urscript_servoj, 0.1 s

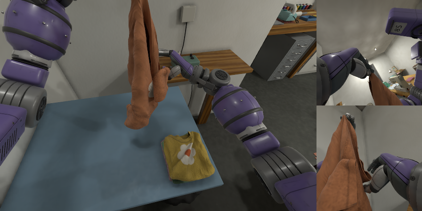R joints 66 13 -35 70 128 -50 -48, 559 90 272, -18 93 -32, 57 36 74, 49, tips 15 15 124, 21 79 125, 4 79 125, -12 79 122. L joints 85 31 -19 75 142 -83 -51, 486 105 501, -19 -88 -43, 9 42 -91, 0, tips 12 -48 122, 22 -47 125, 3 -48 126, -13 -47 122. Torso joints 459. Base. Head 8 48. Camera 152 11 544, 66 9 -74, 14 -99 0
servoj([1.1467, 0.2274, -0.6105, 1.2210, 2.2277, -0.8728, -0.8297]) # right
rq_move(125) # right
set_thumb([0.015, 0.015, 0.124]) # right
set_index([0.021, 0.079, 0.125]) # right
set_middle([0.004, 0.079, 0.125]) # right
set_ring([-0.012, 0.079, 0.122]) # right
servoj([1.4878, 0.5334, -0.3380, 1.3153, 2.4744, -1.4564, -0.8921]) # left
rq_move(255) # left
set_thumb([0.012, -0.048, 0.122]) # left
set_index([0.022, -0.047, 0.125]) # left
set_middle([0.003, -0.048, 0.126]) # left
set_ring([-0.013, -0.047, 0.122]) # left
set_torso([0.459])
set_base([0.000, 0.000, 0.0000])
set_head([0.1389, 0.8361])

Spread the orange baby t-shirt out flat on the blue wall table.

servoj([1.1457, 0.2272, -0.6117, 1.2248, 2.2252, -0.8688, -0.8268]) # right
rq_move(124) # right
set_thumb([0.015, 0.014, 0.124]) # right
servoj([1.4882, 0.5329, -0.3381, 1.3142, 2.4748, -1.4574, -0.8922]) # left
set_thumb([0.021, -0.083, 0.099]) # left
set_index([0.017, -0.022, 0.111]) # left
set_middle([0.006, -0.034, 0.117]) # left
set_base([0.000, 0.000, 0.0001])
